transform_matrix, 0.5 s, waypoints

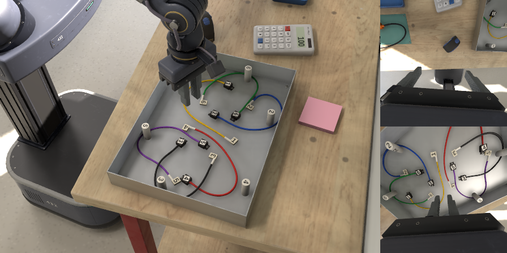R 578 -165 75, 0 -1 -100, -41 -91 1, 18. L 431 124 174, 0 0 -100, 0 -100 0, 110. Camera 871 -722 784, -29 54 -79, 91 41 -5
right matrix: 0.914 -0.406 -0.001 0.578 -0.406 -0.914 -0.005 -0.165 0.001 0.005 -1.000 0.075; gripper: 0.018
left matrix: 1.000 0.000 -0.002 0.431 0.000 -1.000 0.000 0.124 -0.002 0.000 -1.000 0.174; gripper: 0.110

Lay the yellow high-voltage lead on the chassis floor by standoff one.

right matrix: 0.914 -0.405 -0.003 0.578 -0.405 -0.914 -0.004 -0.165 -0.001 0.005 -1.000 0.067; gripper: 0.021
left matrix: 1.000 0.000 -0.001 0.431 0.000 -1.000 0.001 0.124 -0.001 -0.001 -1.000 0.174
